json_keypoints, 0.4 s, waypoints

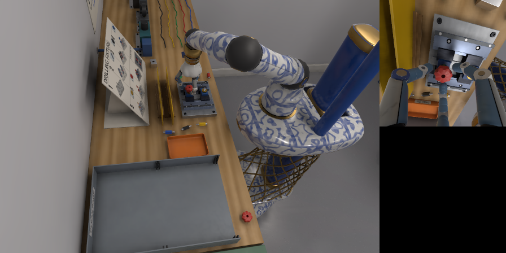R 402 -181 83, 0 1 -100, -95 32 0, 46, tips 0 -31 146, 27 15 146, -26 17 147. Base. Camera 607 651 910, -16 -59 -79, -98 17 7
{"arm": {"points": [401.9, -182.0, 203.0, 433.2, -191.9, 82.9, 370.9, -170.5, 83.0], "thumb": [0.0, -31.1, 146.4], "index": [26.9, 14.8, 146.5], "middle": [-26.3, 16.5, 146.5]}, "base": [0.0, 0.0, 0.000]}

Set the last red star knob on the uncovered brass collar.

{"arm": {"points": [401.3, -171.4, 223.1, 433.3, -180.0, 103.1, 369.6, -161.4, 103.1], "thumb": [0.0, -31.1, 146.1], "index": [27.4, 14.5, 146.4], "middle": [-26.8, 16.1, 146.3]}, "base": [0.1, 0.0, 0.000]}
